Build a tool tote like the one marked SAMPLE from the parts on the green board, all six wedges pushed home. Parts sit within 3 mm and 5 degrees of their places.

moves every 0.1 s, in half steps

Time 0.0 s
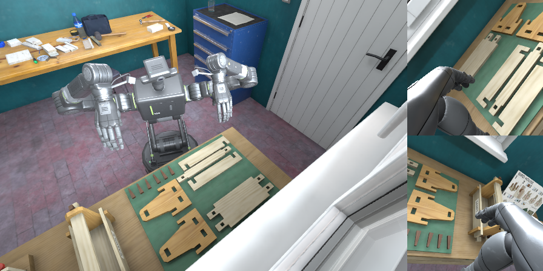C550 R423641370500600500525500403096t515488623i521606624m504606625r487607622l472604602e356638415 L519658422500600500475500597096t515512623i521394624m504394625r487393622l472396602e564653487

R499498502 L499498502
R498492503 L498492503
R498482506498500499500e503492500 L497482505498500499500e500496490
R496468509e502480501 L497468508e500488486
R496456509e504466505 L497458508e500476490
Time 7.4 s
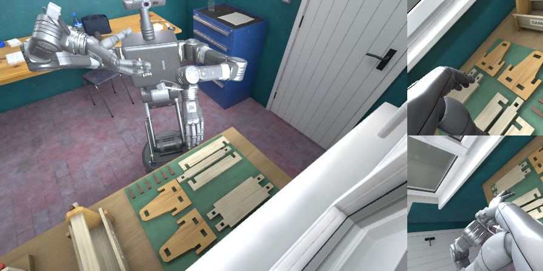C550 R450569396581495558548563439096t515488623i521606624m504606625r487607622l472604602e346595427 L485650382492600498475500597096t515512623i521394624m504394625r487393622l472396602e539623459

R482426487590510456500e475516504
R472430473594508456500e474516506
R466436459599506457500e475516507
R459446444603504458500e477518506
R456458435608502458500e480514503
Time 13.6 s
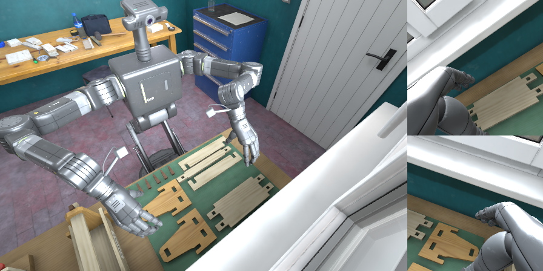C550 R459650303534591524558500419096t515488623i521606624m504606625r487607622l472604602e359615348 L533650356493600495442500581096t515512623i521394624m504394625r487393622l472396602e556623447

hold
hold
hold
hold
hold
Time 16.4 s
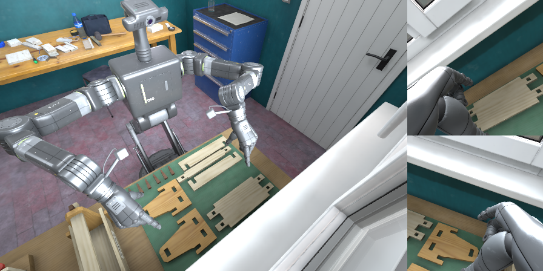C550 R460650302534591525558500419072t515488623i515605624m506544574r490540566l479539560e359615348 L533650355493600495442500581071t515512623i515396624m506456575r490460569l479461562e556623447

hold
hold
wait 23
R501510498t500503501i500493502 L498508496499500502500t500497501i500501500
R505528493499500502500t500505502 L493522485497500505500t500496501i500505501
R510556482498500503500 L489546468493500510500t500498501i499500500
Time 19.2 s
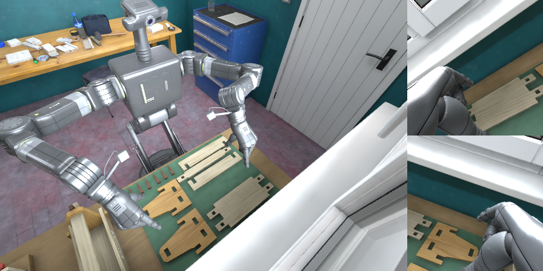C550 R460653302534591524558500419067t515490624i515600625m506544574r490540566l479539560e360616347 L533652354492599494442500581067t515510624i515401626m506456574r490459566l478461560e556624446

R514580473498500503500t500504501 L483564454491500513500i500496499
R514600466498498503500t500504501i500496501 L480582442487500515500
R515608464497498505500t500508502i500492502m500500498r500500498l500500498e536528484 L476588437486500517500
R516610463495500504500t500501500i500499500m500499500r500501500l501500500 L477590435486500517500
R517608465495500504500t500504501i500497501m500500499r500500499l500500499 L476590434486500517500
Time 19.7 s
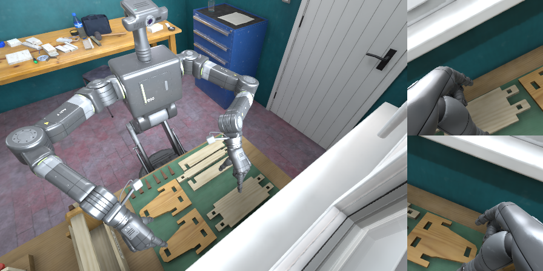C550 R463679292530592523559500419056t515498626i515593627m506544573r490540565l479539559e368624343 L527673338478596485442500581068t515510624i515397625m506456574r490459566l478461560e551639439

R513608468495500504500t500509501i500492501m500500497r500501498l500501498 L476592434485498518500e465560466
R513600470495500504500t500515501i500485501m500500497r500500497l501500497 L476592437485498518500e463556469
R509588480498500503500t500516501i501484500m500500497r500500497l501501497 L479590443486500517500
R507570490t500509500i501491500m500500497r500500497 L481586450488500514500
R501546498t500484498i500518498m500500504r500500502l500500502 L488576465491500509500
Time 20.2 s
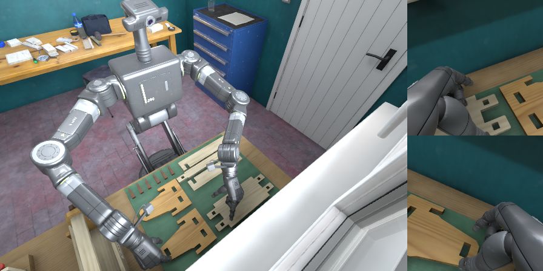C550 R466704285527594521560501420032t515514627i516577628m506544570r490540562l479540556e379636340 L520697321464590475442499581068t515510624i515397625m506456574r490459566l478461560e541653431

R500526503r500500505l500500502 L491564481494500505500
R500510503497500500500 L497544493
Rl500500502 L500526500
R500496503
Re507494497
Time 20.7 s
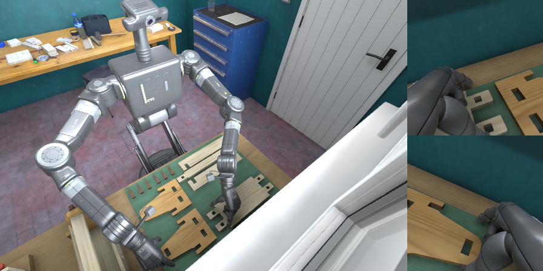C550 R466708285527594520560500420061t515495625i515598626m506544574r490540566l479540559e379638340 L519708318462588472442500581068t515510624i515397625m506456574r490459566l478461560e536659430

Rl500499501 L500498503
hold
hold
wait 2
L502498504
hold
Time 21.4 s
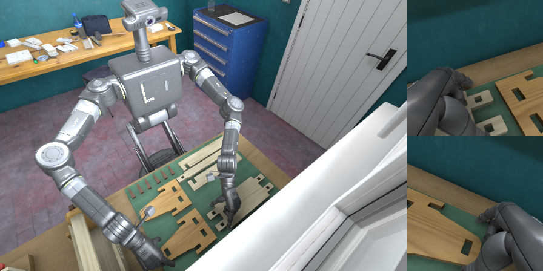C550 R466708285527594520560500420061t515495625i515598626m506544574r490540566l479539560e380637340 L519708318462588472442500581068t515510624i515397625m506456574r490459566l478461560e536659430

hold
hold
R499504504t500504500i500496500 L499504504
R499512504t500509500i500490500 L499512504
R499524504t500510499i500490499 L498522503
R500530503t500509499i500491499 L499528502
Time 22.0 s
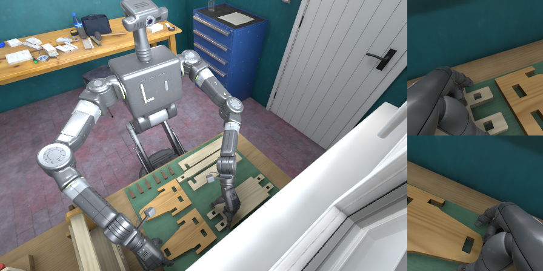C550 R466712285527594520560500420046t516505625i515588625m506544574r490540566l479539560e380638340 L519712318462588472442500581068t515510624i515397625m506456574r490459566l478461560e536661430

R500528503t500509500i500490500 L500526503500498500500
R499518502t500511500i500494500 L500518503
Rt500504500i500495500
R499500504500500500500t500501500i500497500r500500499
Rt499504500i500492500m500500498r500500498l500500498 L499498502
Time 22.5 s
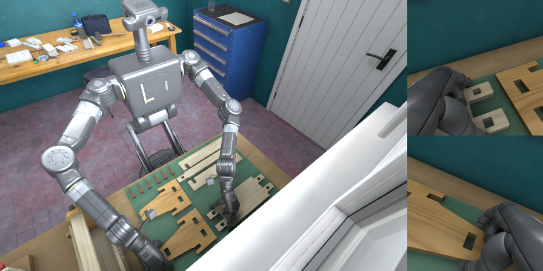C550 R466715285528594520560500420038t516510624i515583625m506544574r490540566l479539560e381641341 L519715318462588472441500581068t515510624i515397625m506456574r490459566l478461560e534663430

Rt500510499i501488499m500500497r500500497l501500497 L499498502
Rt500511499m500500497r500500497
Rt500513499i501488499m500500497r500500497l501501497
Rm500500497r500500497
Rm500500497r500500497l500500498 Lt500495501i500503501
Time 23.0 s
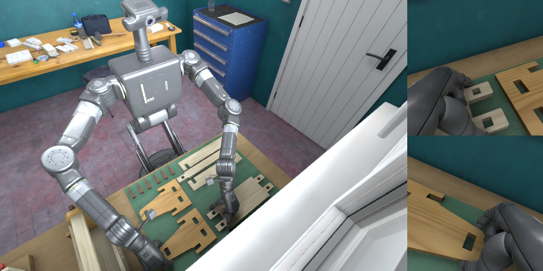C550 R466715285527594521560500420037t516510624i515580625m506544569r490540561l479540555e381641341 L519716318462588472441500581068t515510624i515397625m506456574r490459566l478461560e534663430

R502490504498500503500m500500497r500500497l500500498 Lt500490501i500508501
R502480504494500508500 Lt500488500i500512500
R505458506489500512500m500500497r500501497l500501498 Lt500495500i500507500
R507438507485500518500 Lt500498501i500500501m500500499r500500499l501500499
R512420511485500518500m500500497l500501498e512428496 Lt500493502i500504502m500500497r500500497l501500497
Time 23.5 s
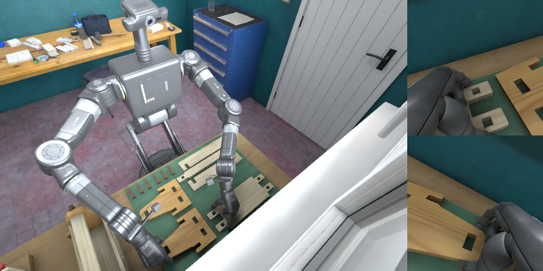C550 R466707286517598513560500420037t515510624i515581625m506544565r491541558l479540553e382633340 L519716318462588472441500581058t515502625i515403626m506456574r490459565l479461559e534663430

R517408514489500516500r499501498 Lt500490502i500508502
R526402523 Lt500491501i500509502m500500497r500500497l501500497
R535404530500500500500m500501499r499501499l500501499 Lt499491501i500510502m500500497r500500497l501500497
R545412537508500489500 Lm500500497
R555422544515500482500 Lt500491501m500500497r500500497l500500498
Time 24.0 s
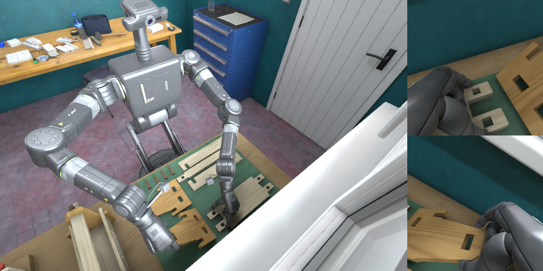C550 R475684292517598512559500419037t515510624i515580625m506545563r490542556l478542551e383620340 L519715318462588472441500581057t515501625i515404626m506456569r490460561l480461555e534663430

R563434549521500473500e510490500 Lm500500497r500500497l500500498
R569446556526498467500e510502500 Le501492496
R569462556528498464500 Lm500500497r500499498l500499498
R568472553529500462500
R560486547527500465500 Lm500500497r499499498
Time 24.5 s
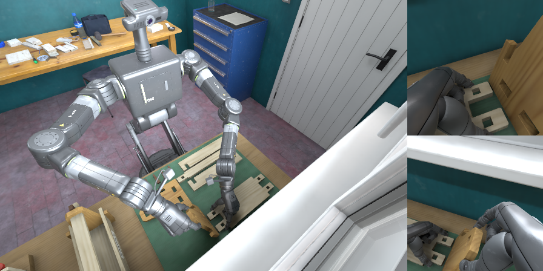C550 R494672306545583534560500420037t515511624i515580625m506545563r490542556l478542551e385622340 L519715318462588472441500581057t515501625i515404626m506456564r491459558l479460552e534662429

R550496540522500469500
R534502529515500479500 Lm500499499r499499499l500499499
R522504518509500487500
R510506510505500493500
R502506504 Lr500498499l500499500
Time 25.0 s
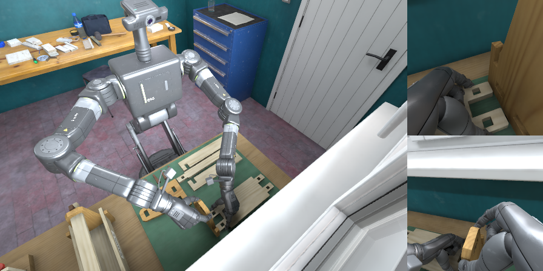C550 R501671311556571542560500420037t516510624i515580626m506545563r490542556l478542551e386628339 L519715318462588472441500581057t515501625i515404626m506455563r490458556l478459551e534662429

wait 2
Rt500519498i501484498r500501500
Rt500522497i501481497
R497502500t500523497i501479496
R499496502
R500490500
R502482497499502502500
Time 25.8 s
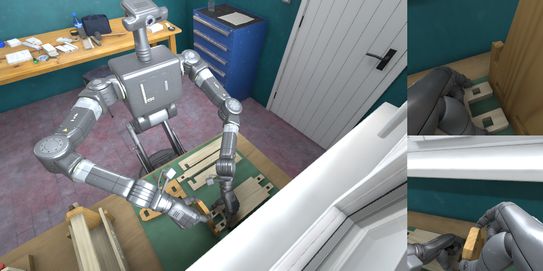C550 R501670311556572542560500420036t514511624i514579625m506545563r490543556l478542551e386628339 L519715318462588472441500581057t515501625i515404626m506455563r490457556l478458551e534662429

R507478490498502503500e512478501
R513484485495504507500e522480501
R515490482495504507500e527490500
R513494485495502504500
R509496491496502502500
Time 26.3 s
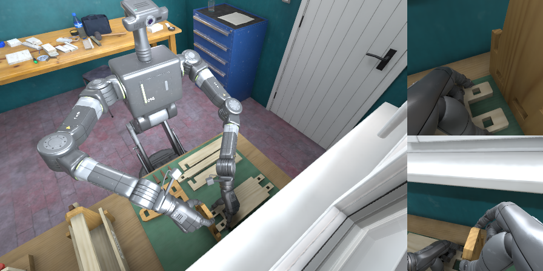C550 R503668307554575538558500418036t514511624i514579625m506545563r490543556l478542551e391625339 L519715318462588472441500581057t515501625i515404626m506455563r490457556l478458551e534662430

hold
hold
hold
R499500504 Lt500488501i501512502
R501504506 Lt500482501i501519502
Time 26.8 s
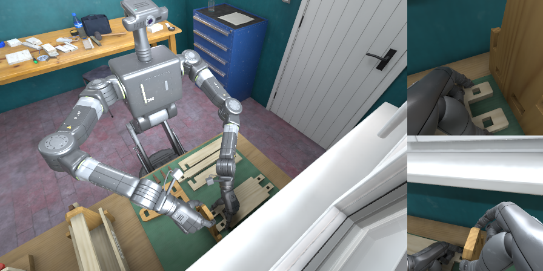C550 R504668306554575537557500418036t514511624i514579625m506545563r490543556l478542551e391624339 L519715318462588472441500581057t515501625i515404627m506455563r490457556l478458551e534662430

R501510506500498500500 Lt500481501
R499512504501498498500 L500496503t500481501i500519502
R492510497506500495500 L499490502499500502500t500480501
R482506490507500490500 L497484500497500505500
R479506488507500490500 L496478499495500507500
